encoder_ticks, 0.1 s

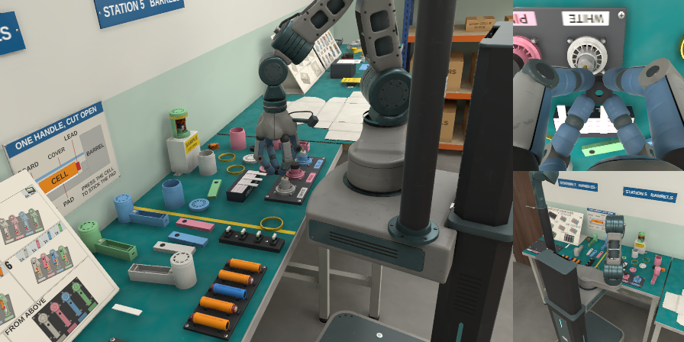R joints 76 -108 5 134 0 41 -24, 331 -13 90, 0 1 -100, 55 83 0, 20, tips 0 -19 157, 19 0 157, 0 21 158, -19 0 156. Torso joints 572. Base. Camera -200 849 592, 51 -73 -45, -84 -54 -8
2913,816,2102,3571,2044,2518,1777,20,0,-19,157,19,0,157,0,21,158,-19,0,156,572,0,0,2048

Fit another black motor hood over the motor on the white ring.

2930,823,2089,3596,2046,2510,1752,6,0,1,146,-9,0,139,0,-10,139,7,0,140,572,0,0,2048
